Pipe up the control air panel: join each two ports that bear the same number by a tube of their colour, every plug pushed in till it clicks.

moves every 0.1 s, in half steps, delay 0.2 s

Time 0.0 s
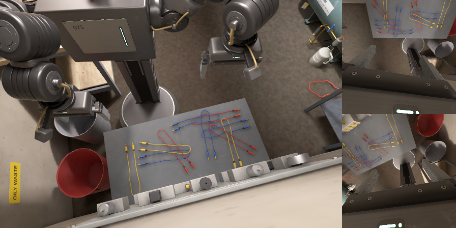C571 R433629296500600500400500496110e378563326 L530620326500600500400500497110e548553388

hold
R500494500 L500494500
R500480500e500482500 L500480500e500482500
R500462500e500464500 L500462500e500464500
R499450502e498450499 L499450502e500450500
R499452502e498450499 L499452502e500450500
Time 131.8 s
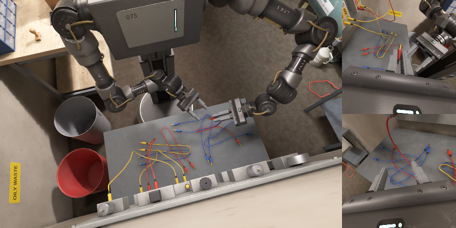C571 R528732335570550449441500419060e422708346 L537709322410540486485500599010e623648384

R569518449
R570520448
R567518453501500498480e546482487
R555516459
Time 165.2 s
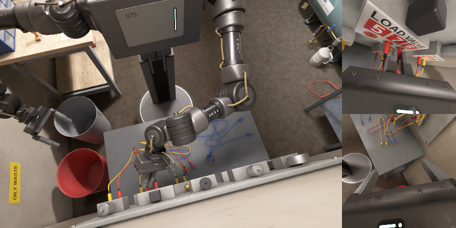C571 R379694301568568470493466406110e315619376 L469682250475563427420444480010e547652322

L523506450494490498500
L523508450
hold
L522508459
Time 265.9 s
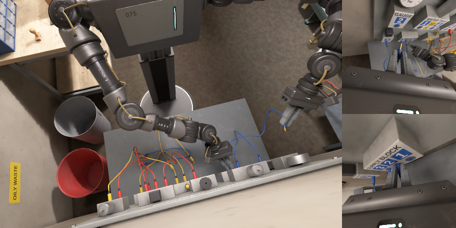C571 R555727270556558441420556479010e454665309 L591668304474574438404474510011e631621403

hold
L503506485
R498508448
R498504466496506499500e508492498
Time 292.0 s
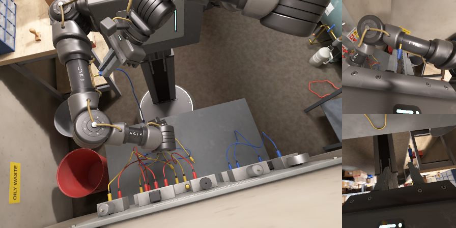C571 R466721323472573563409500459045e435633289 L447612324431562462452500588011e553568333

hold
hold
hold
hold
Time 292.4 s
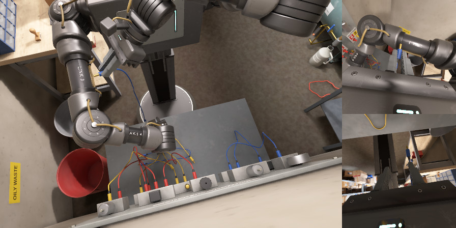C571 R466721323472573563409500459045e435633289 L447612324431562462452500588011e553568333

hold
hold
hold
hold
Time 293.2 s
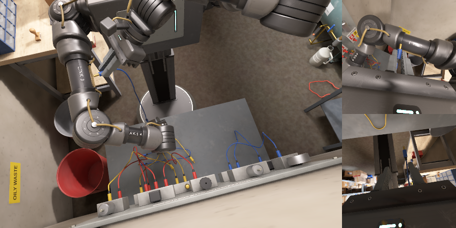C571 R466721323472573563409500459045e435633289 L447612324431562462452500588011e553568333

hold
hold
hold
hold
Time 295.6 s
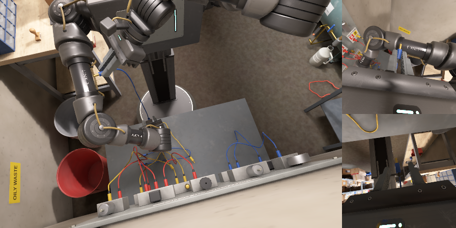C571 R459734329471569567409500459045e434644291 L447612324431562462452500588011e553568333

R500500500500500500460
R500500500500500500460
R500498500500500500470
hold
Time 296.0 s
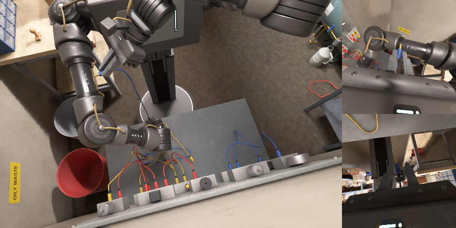C571 R460734329471569566409500459022e434644291 L447612324431562462452500588011e553568333

hold
R501500498500502500500 L504500501
R506498494499506497500 L527504503504502501500
R511496490502510494500 L555506507511506502500
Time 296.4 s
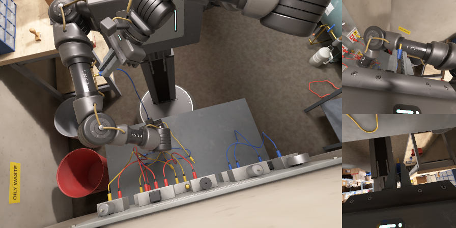C571 R460734329471569567409500459010e434643291 L447612324431562462452500588011e553568333

R519494486501514491500 L584510510517508504500
R524494482502518489500 L603514510518510505500e622556517
R526494481500518488500 L614518508518510505500
R525494480500516488500 L614520508517508504500
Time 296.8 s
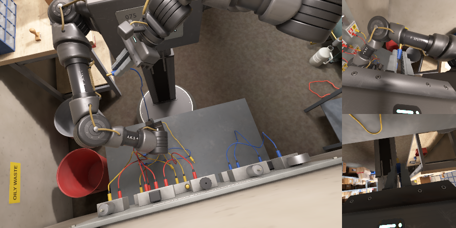C571 R462733327478569569406504466010e431643290 L458613325429563469455493589011e564573333

R525496480499514487500 L613520506518506502500
R526496479495514485500 L612522504515504503500
R526498479493512486500 L611524498512502500500
R527498477492510487500 L612526496509500501500
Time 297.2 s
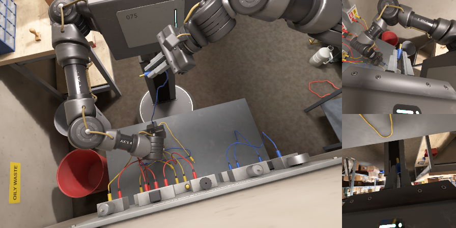C571 R467733323491571570404512476010e426643289 L480617326426564480460482590011e589586339

R530498476490508486500 L613528492507496500500
R530500476487506487500 L612530489504494501500e580546586
R531502477484502487500 L610532485498490499500e568540587
R532504476482498488500 L608536480495486497500e564536589
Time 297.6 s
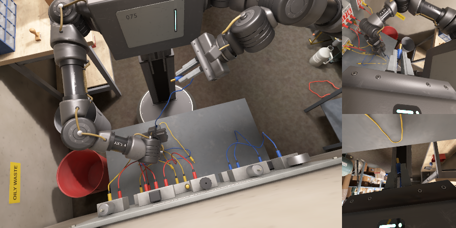C571 R472732319502575566404519481010e421643288 L501622324425564483459476588011e608598352

R536504473478498486500 L608538477493482496500
R539504473475500484500 L609540475493478496500
R545504472472504484500 L608544477493476496500
R550502475470506483500e495492497 L604546479496476495500
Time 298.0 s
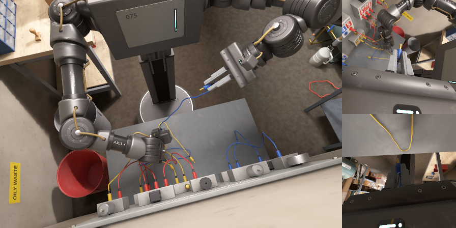C571 R478733314509583556406525478010e421642288 L522629320428564474451479585011e620605369

R554500475469512482500e492494497 L600546482497476493500
R557500478468516479500 L594544484500478493500
R559498479468520479500 L583540490502478494500
R560496482469522482500e492522505 L574540493506478494500
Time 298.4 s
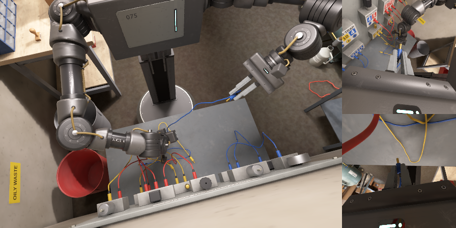C571 R488733309520590538407530477010e420641287 L542638316435566461438483576011e627612384

R561494483469526482500e497532508 L564536496508480495500
R562496485468528484500e503550514 L559536498508482495500
R564496486468528484500e508574524 L556534498509482497500
R564496486468526487500e515592536 L553534499508482498500
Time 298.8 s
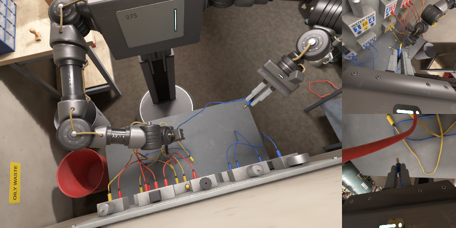C571 R500733305535593514409537484010e419644288 L556645314443569456427483567011e629615394

R562494481467526488500e526588541 L550534497507482497500
R565494478466526490500e540574541 L549536494505482496500
R571494475465524492500e552562541 L548538488506484494500
R575494472465520492500e557556544 L549540484506486494500
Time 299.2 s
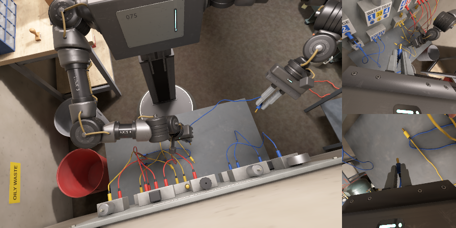C571 R512732302543589488410542492010e421659294 L566652314449572453420481557011e630616399

R575492470464514493500e554550545 L545540479503488495500
R572492466464510496500e550540540 L541538474500490493500
R571492460465504499500e550522533 L534536470498492492500
R569494459467500500500e553496518 L529534466497492491500
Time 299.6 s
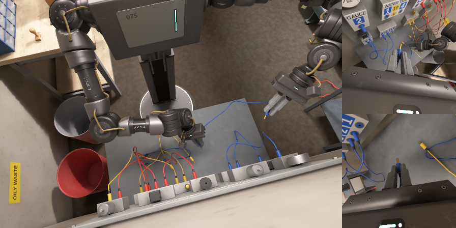C571 R526730296544582463411545493010e431670302 L575659310456575451415482549011e630618400

R570494455467496500500 L528534464495494492500
R569492449468494498500 L526534464495494492500
R560492448475494498500 L522526469495496492500
R545494453481496500500 L516518479
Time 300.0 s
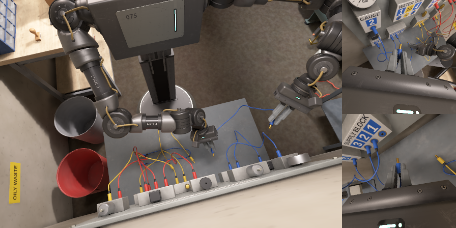C571 R539729288544572446411542484010e442671306 L581666304462576447412488545011e630620397

R525496469 L507508490
R510496485496498499500
R499498497498498499500 L497498501
hold
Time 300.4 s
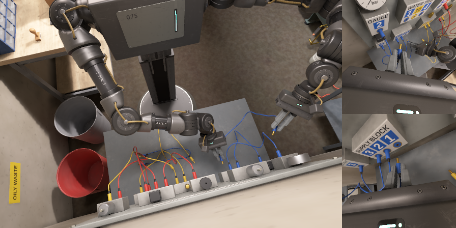C571 R547728280545566440411540478010e450665306 L583669300465576446411491544011e630622395

hold
hold
hold
R500500500
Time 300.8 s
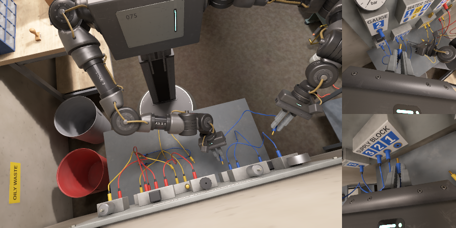C571 R546728280546566440412541477010e450665306 L583669300465576446411491544011e630622395

hold
hold
L498500499
hold
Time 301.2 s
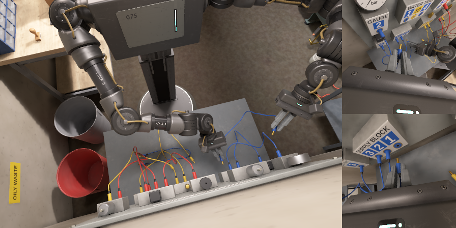C571 R546728280546566440412541477010e450665306 L583669300465576446411491544011e630622395

hold
R495496482
R491494466e492486487
R494494458e496482488
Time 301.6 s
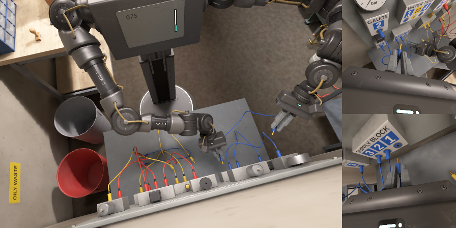C571 R547728280546566440412541477010e450665306 L583669300465576446411491544011e630622395

R500498467
R504500479
R505500484
R504500486
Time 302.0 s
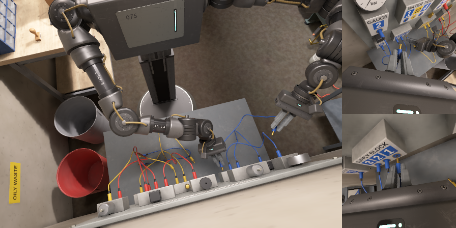C571 R546728273546566440412541477010e450662305 L583669300465576446411491544011e630622395

R502500482
R502500475
R505502467498502499500
R503504462496504499500
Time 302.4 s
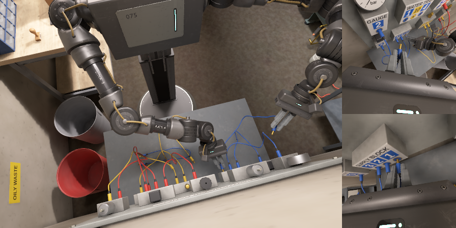C571 R546728272546566440412541477010e451662305 L583669300465576445411491544011e630622395

R501506458
R503506452496506499500
R502508446
R501508443
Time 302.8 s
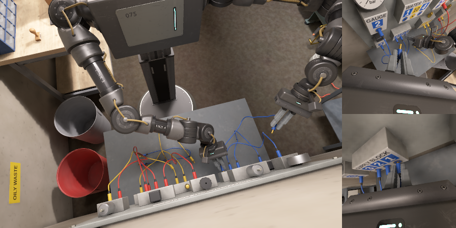C571 R547728270546566440412541477010e452662305 L583669301465576445411491544011e630622395

R500508448494506498500 L503506485
R498508448
R499508447
hold
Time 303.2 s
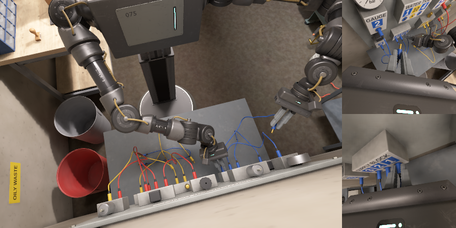C571 R547728268546566440412541477010e452662306 L582668302465576445411491544011e630622395

R499508450
R498506466496506499500e507492500
R499502483497502501500
R499500494499500502500
R499500504 L502504494
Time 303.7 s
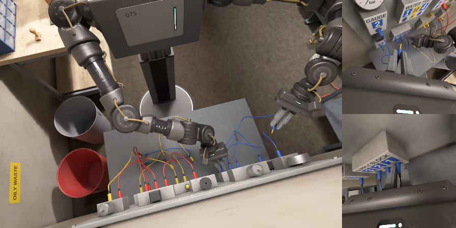C571 R547728268546566440412541477010e452662305 L583668301465576445411491544011e630622394

R499498504500500500500
L499498504
hold
hold
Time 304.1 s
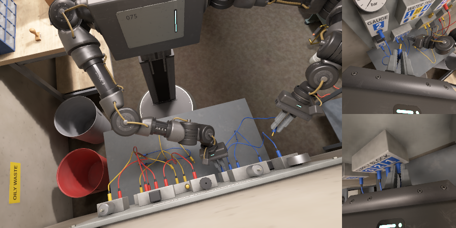C571 R547728268546566440412541477010e451661305 L583669299465576446411491544011e630622394

hold
R499498504500500500510
R498498506500500500508
hold
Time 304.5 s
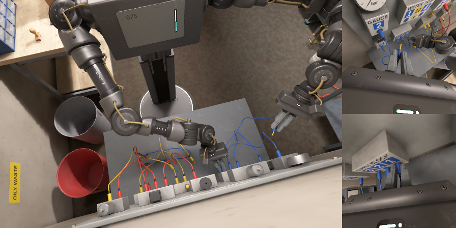C571 R547728268546566440412541477010e451661305 L583669300465576446411491544011e630622395

hold
R492492509500498500500 L489500498500492500500
R478474526 L474502493503478502500
R452460545501492503500e445490467 L455512481506468502500
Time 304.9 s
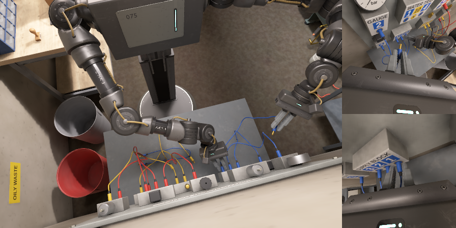C571 R547727269546566440412541477018e451661305 L583669300465576445411491544011e630622395

R424458558501482510500 L442522465509464501500
R405464562500470514506 L440532456509464501500e474502404
R396470564500464519500 L442536457505464503500
R393472562500462519500e409480467 L451536466501462506500
